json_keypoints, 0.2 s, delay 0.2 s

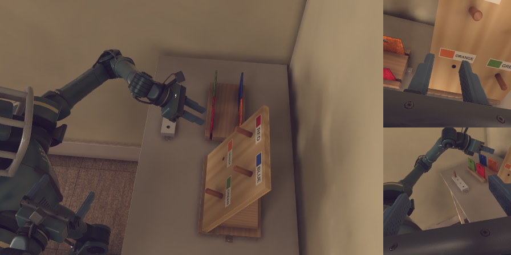R 257 -107 409, 26 96 -14, 96 -27 -5, 110. L 548 258 279, 83 -1 -55, 0 -100 0, 36. Base. Camera 572 -624 1342, -3 62 -79, 100 8 2
{"right": {"points": [225.9, -221.4, 426.3, 194.2, -89.3, 412.8, 319.3, -124.0, 406.1]}, "left": {"points": [448.4, 258.7, 345.4, 548.3, 229.8, 279.2, 548.5, 286.0, 278.9]}, "base": [0.0, 0.0, 0.000]}

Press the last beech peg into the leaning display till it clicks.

{"right": {"points": [225.7, -221.4, 426.3, 194.1, -89.4, 412.8, 319.2, -124.1, 406.0]}, "left": {"points": [394.4, 327.9, 326.7, 477.2, 299.4, 240.0, 477.5, 355.5, 240.0]}, "base": [0.2, 0.0, -0.001]}
